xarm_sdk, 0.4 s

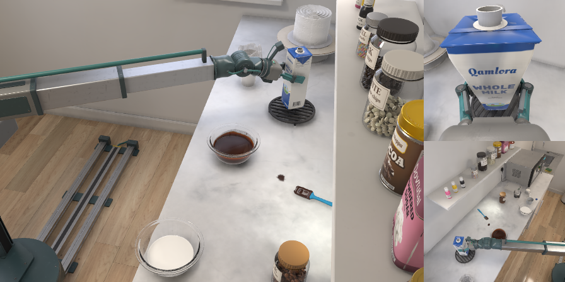R 1100 559 172, 83 45 -34, 47 -88 -1, 66. Camera 1086 -804 986, -16 74 -65, 98 22 0
arm.set_servo_cartesian([1100.1, 558.9, 172.5, -178.3, -70.3, 26.6])
arm.set_gripper_position(586)

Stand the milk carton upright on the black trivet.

arm.set_servo_cartesian([1099.9, 560.2, 169.3, -179.0, -70.2, 27.2])
arm.set_gripper_position(522)
